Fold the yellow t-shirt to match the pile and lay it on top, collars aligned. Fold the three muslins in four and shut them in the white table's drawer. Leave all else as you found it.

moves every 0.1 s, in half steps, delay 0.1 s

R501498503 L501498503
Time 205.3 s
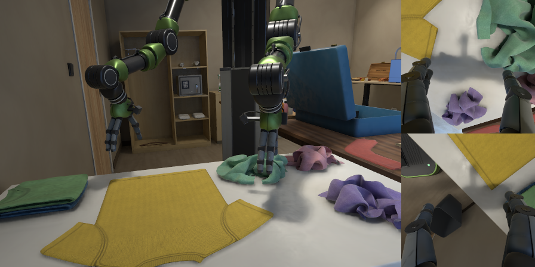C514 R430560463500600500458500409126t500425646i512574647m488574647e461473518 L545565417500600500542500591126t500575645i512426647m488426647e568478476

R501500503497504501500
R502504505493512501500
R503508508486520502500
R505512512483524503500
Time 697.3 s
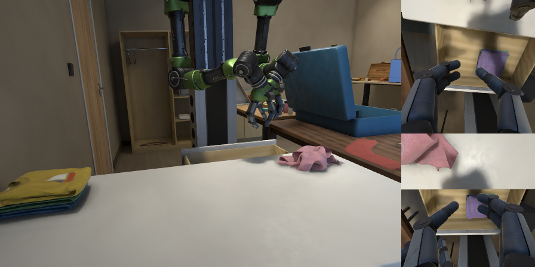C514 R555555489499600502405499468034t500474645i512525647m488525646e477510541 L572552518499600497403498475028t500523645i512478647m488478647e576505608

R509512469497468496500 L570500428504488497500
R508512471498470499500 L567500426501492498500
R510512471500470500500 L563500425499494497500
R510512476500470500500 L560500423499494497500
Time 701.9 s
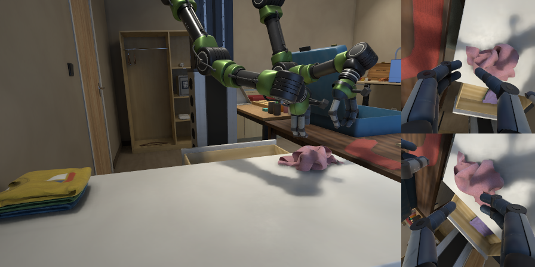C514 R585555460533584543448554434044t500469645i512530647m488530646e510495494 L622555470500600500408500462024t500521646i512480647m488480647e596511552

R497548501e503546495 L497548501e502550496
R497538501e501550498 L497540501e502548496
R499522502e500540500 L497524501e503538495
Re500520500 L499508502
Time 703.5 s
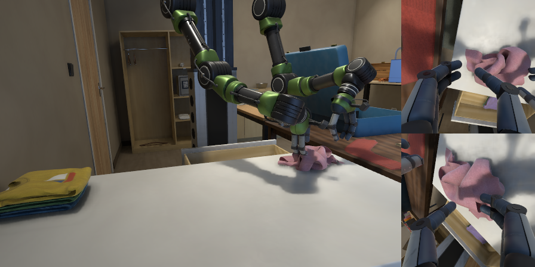C514 R587570462533584543448554434044t500469645i512530647m488530646e511507494 L622565470500600500408500462024t500521646i512480647m488480647e596522551

R509518513
R509516513
R509514513
R506512514
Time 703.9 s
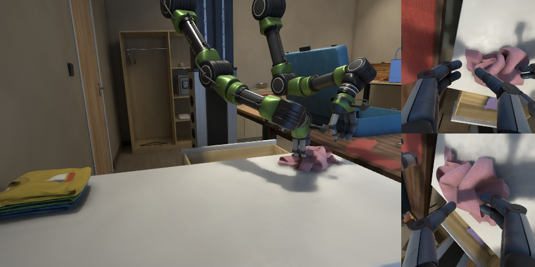C514 R588574464534584543449555434044t500469645i512530647m488530646e512506494 L622565470500600500408500462024t500521646i512480647m488480647e596522551

hold
hold
hold
hold
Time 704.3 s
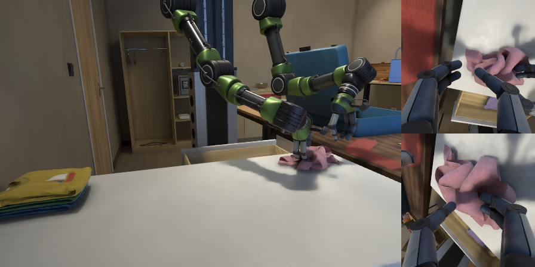C514 R589576466534584543449555434044t500469645i512530647m488530646e513506494 L622565470500600500408500462024t500521646i512480647m488480647e596522551

R496502503
R498506504
R498510504
R498510504
R496512503499500502500
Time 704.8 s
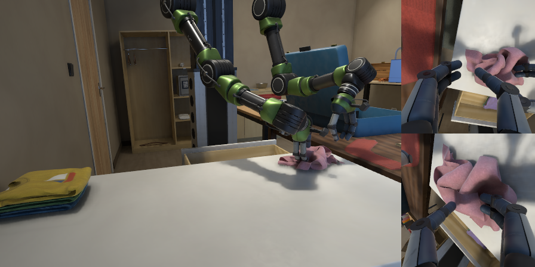C514 R589577466534584543449555434044t500469645i512530647m488530646e513506494 L622565470500600500408500462024t500521646i512480647m488480647e596522551

R496512503
R498510504
R498506504
hold
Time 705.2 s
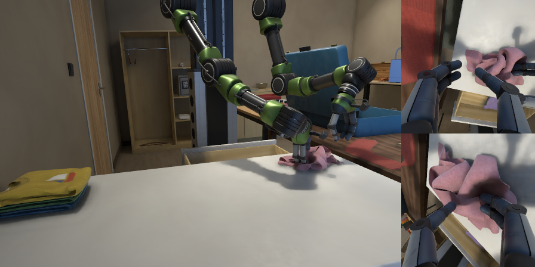C514 R589579466533584543448554434043t500469645i512530647m488530646e514504493 L622565470500600500408500462024t500521646i512480647m488480647e596522551

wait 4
R496496503
hold
hold
hold
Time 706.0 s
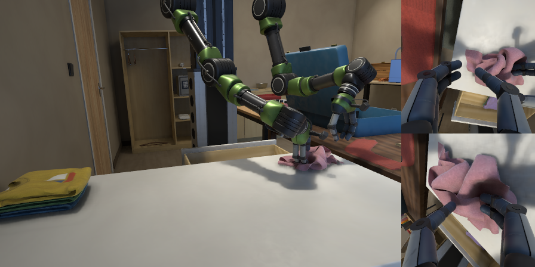C514 R589580466533584543448554434043t500469645i512530647m488530646e514504493 L622565470500600500408500462024t500521646i512480647m488480647e596522551

R496482498
R491466495
R486456493498504499500
R478456491497506501500
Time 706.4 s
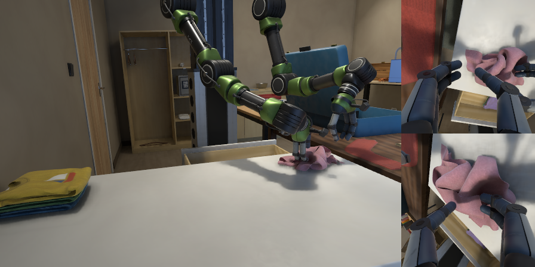C514 R589576465533584543448554434043t500469645i512530647m488530646e513506494 L622565470500600500408500462024t500521646i512480647m488480647e596522551

R468456488495510504500
R458458485493512505500
R448464487492512507500
R446474488492514507500
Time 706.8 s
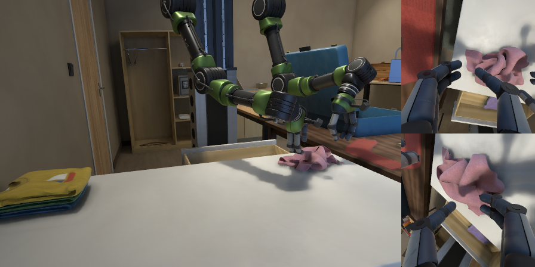C514 R583569463534586537443550435043t500469645i512530647m488530646e506512500 L622565470500600500408500462024t500521646i512480647m488480647e596522551

R444484491494516508500
R442492495493518510500
R440498503493518510500
R440500508493518510500
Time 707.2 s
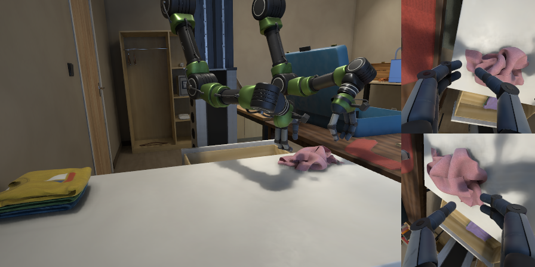C514 R573566461532590530434544439043t500469645i512530647m488530646e499518506 L622565470500600500408500462024t500521646i512480647m488480647e596522551

R442502513493516510500
R445502515494516508500
R447504516494514508500
R453504517495512506500
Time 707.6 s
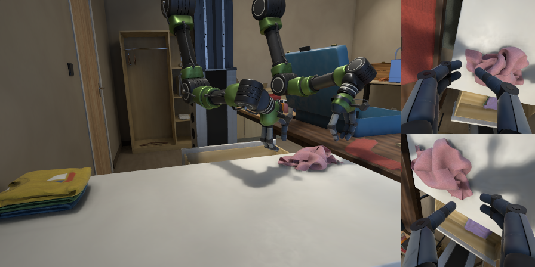C514 R563567463530593522425538445043t500469645i512530647m488530646e492522515 L622565470500600500408500462024t500521646i512480647m488480647e596522551

R467504512495508504500
hold
hold
hold
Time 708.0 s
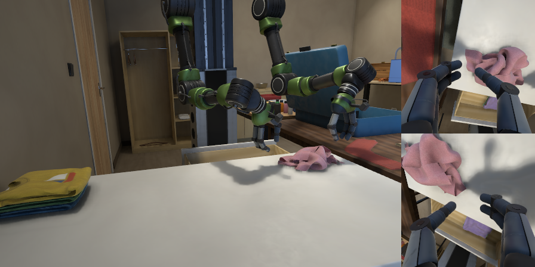C514 R557567464529594519422534448043t500469645i512530647m488530646e488524521 L622565470500600500408500462024t500521646i512480647m488480647e596522551

hold
R499498502
R499496502
R499490502e501492498 Le500492500
R499484502e501484498 L499500502e500484500
R499476502e501474498 Le499476502
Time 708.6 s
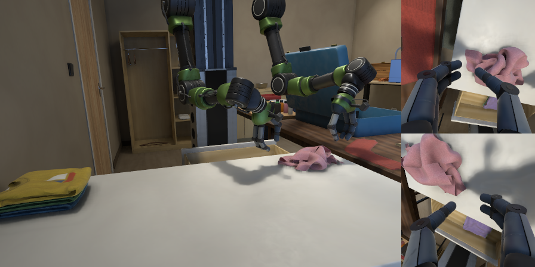C514 R557566464529594519422534448043t500469645i512530647m488530646e488524521 L622565470500600500408500462024t500521646i512480647m488480647e596522551

R499468502e501468498 Le499468502
R499462502e501460498 Le499462502
R499456502e501456498 Le499456502
R499454502e501452498 L496500503e499454502
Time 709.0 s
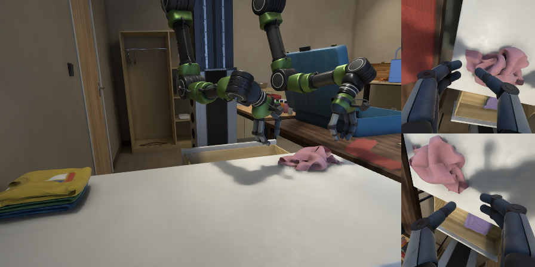C514 R558561464529594519422534448043t500469645i512530647m488530646e488519521 L622566470500600500408500462024t500521646i512480647m488480647e596517552

R499452502e501450498 Le500452500
R499450502e501450498 Le501450498
R497452501e501452498 L499498502e502452496
R497456501e501456498 Le502456496
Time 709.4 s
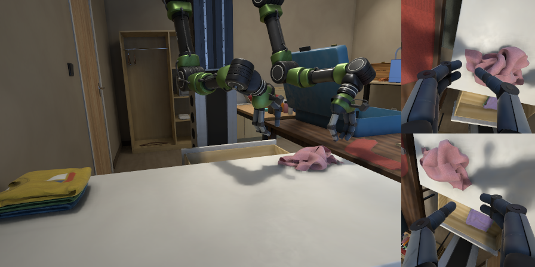C514 R558552464529594519422534448043t500469645i512530647m488530646e488510521 L622566470500600500408500462024t500521646i512480647m488480647e596509552

R497462501e501462498 Le502462496
R499470502e501470498 Le502468496
R499478502e501478498 L499496502
R499486502e501486498
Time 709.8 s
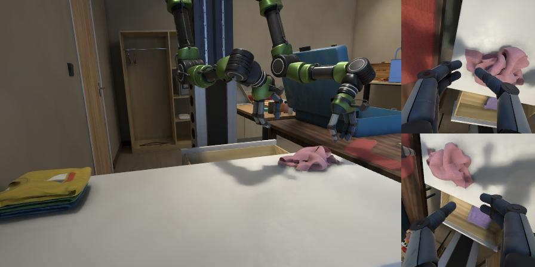C514 R557546464529594519422534448043t500469645i512530647m488530646e488503521 L622566470500600500408500462024t500521646i512480647m488480647e596501552

hold
hold
hold
L498500504498510499500
L498502504496518498500
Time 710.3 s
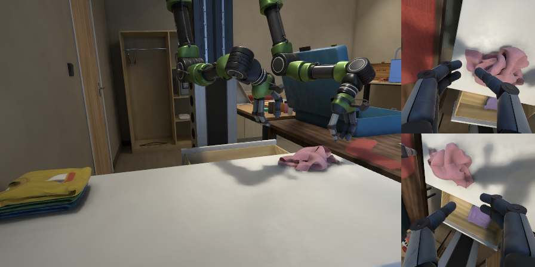C514 R557545464529594519422534448043t500469645i512530647m488530646e488502521 L622565470500600500408500462024t500521646i512480647m488480647e596500552

L498506504496526498500
L497506501495528497500
L496506503495530497500
L498506504495530497500
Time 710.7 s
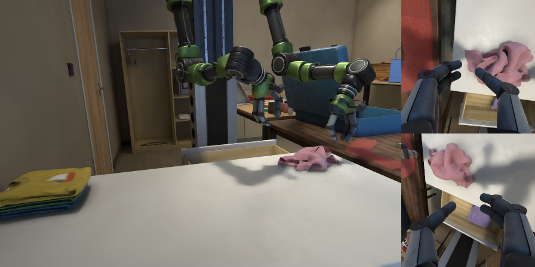C514 R557545464529594519422534448043t500469645i512530647m488530646e488502521 L622567470501600498403501475024t500521646i512480647m488480647e596499551

L498506504496532495500
L498508504496532495500
L496508503495534497500
L496508503495536497500
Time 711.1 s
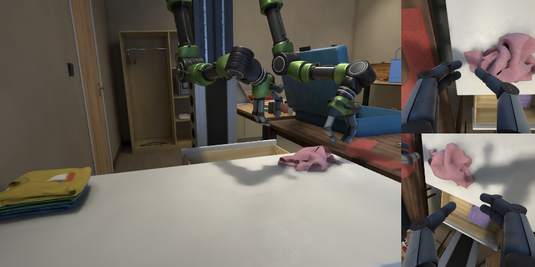C514 R557545464529594519422534448043t500469645i512530647m488530646e488502521 L622568470503600494400503494024t500521646i512480647m488480647e596499550

L496508503495538497500
L498510504496538495500
L498510504496538495500
L496510503497538496500
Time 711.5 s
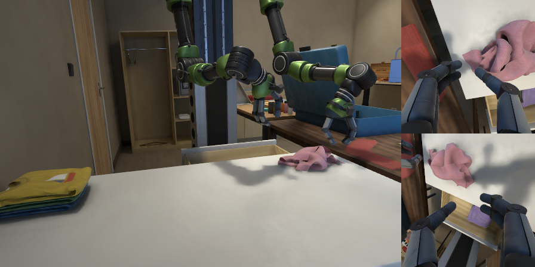C514 R557545464529594519422534448043t500469645i512530647m488530646e488502521 L621570470503599490402505517024t500521646i512480647m488480647e597499548

L496508503497538496500
L497508501500538496500
L497508501500540496500
L497508501503540495500
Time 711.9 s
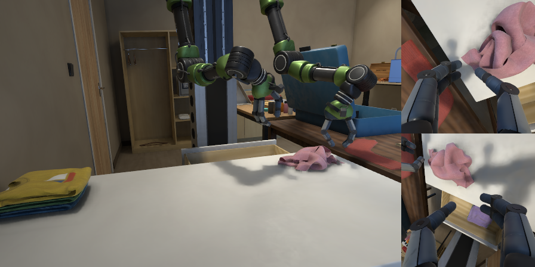C514 R557545464529594519422534448043t500469645i512530647m488530646e488502521 L621572471503599488408507540024t500521646i512480647m488480647e597498546

L496510503503538495500
L496508503501538494500
L496510503500538496500
L496510503500536496500
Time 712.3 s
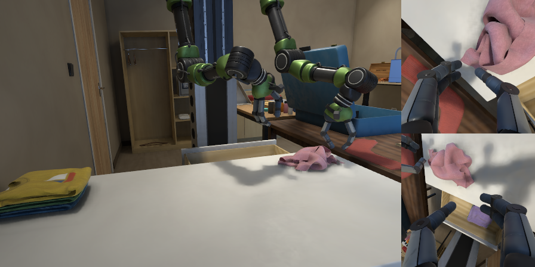C514 R557545464529594519422534448043t500469645i512530647m488530646e488502521 L621574471503599488421510561024t500521646i512480647m488480647e597496543

L495510502502536496500
L495510502502534496500
L496510503502534496500
L496510503502532496500
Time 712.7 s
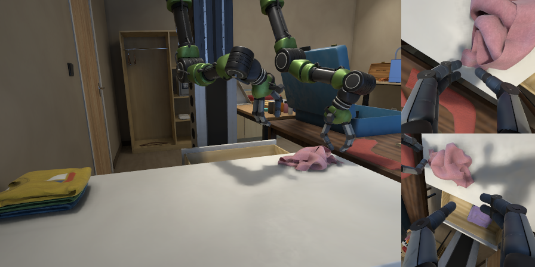C514 R557545464529594519422534448043t500469645i512530647m488530646e488502521 L620576471502599488437511577024t500521646i512480647m488480647e597496541

L495512502505530498500
L495512502508528497500
L495512502510526498500
R499498502 L495512502509522500500
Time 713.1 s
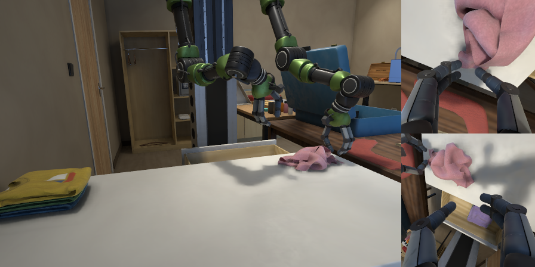C514 R557545464529594519422534448043t500469645i512530647m488530646e488502521 L620579471502600490453509588024t500521646i512480647m488480647e597494537

L496508503506514501500
hold
hold
L499498502
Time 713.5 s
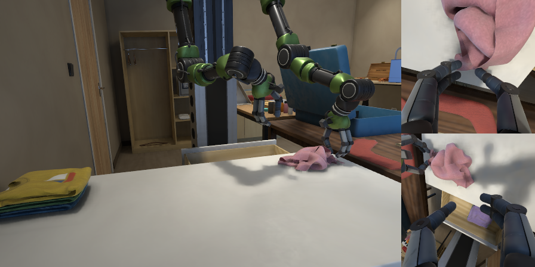C514 R557545464529594519422534448043t500469645i512530647m488530646e488502521 L619580471501600495463505593024t500521646i512480647m488480647e597492534

hold
hold
L497506501503500499500
L497514501506500501500
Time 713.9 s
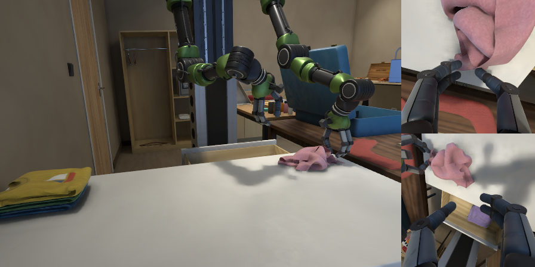C514 R557545464529594519422534448043t500469645i512530647m488530646e488502521 L619581471501600495463505593024t500521646i512480647m488480647e597492534

L496520500509500500500
L497520501509500500500
L497514501
hold
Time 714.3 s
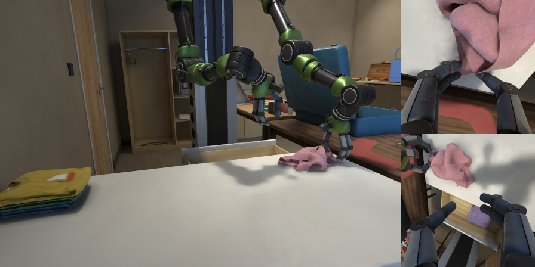C514 R557545464529594519422534448043t500469645i512530647m488530646e488502521 L619584471501600500463500593024t500521646i512480647m488480647e599488528

hold
hold
hold
hold
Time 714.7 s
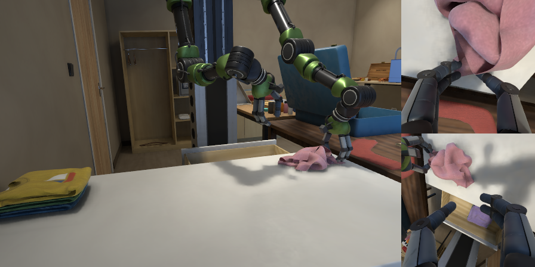C514 R557544464529594519422534448043t500469645i512530647m488530646e488502521 L619585471501600500463500593024t500521646i512480647m488480647e599487526

hold
L499500502
L498502504
L498504504
L498504504
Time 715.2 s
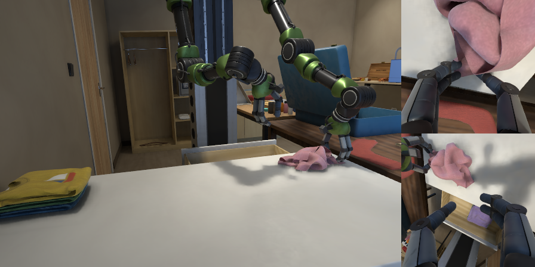C514 R557545464529594519422534448043t500469645i512530647m488530646e488502521 L619585471501600500463500593024t500521646i512480647m488480647e599487526

L499504502
hold
L499502502
Lt500500499
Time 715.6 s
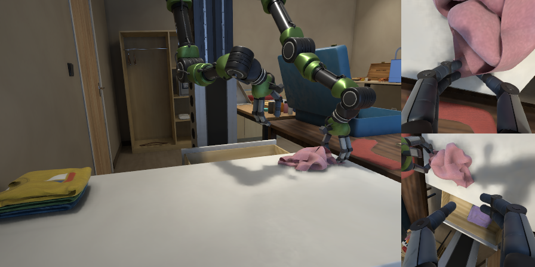C514 R557544464529594519422534448043t500469645i512530647m488530646e488502521 L619586471501600500463500593024t500521646i512481647m488480647e600486525

Li500499499
hold
hold
Lt500496501i500503501m500506500
L496502507
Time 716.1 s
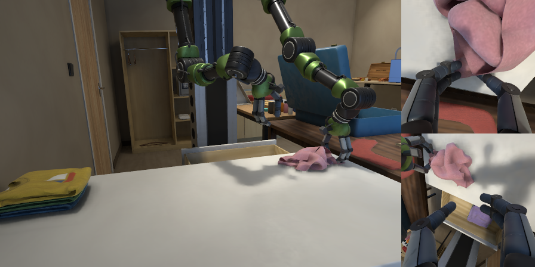C514 R557545464529594519422534448043t500469645i512530647m488530646e488502521 L619586471501600500463500593024t500521645i512481646m488480647e600486525

L495502509i500504501m500506500
L496504512t500495500i500505500m500506500
L496504512t500494500i500506500m500506500
L496504512t500495500i500506500m500506500
